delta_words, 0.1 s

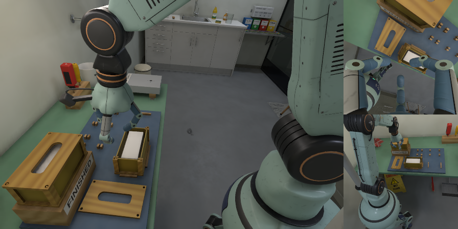R -126 326 349, -8 100 2, 5 -2 100, 45, tips 0 -33 139, 25 15 136, -26 15 136. Base. Camera 572, 5 59 80, 100 -8 0

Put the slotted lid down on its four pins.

R left 3 down 36 near 6 cw 1 tipright 1 open 11t500496499i506503502m494503502
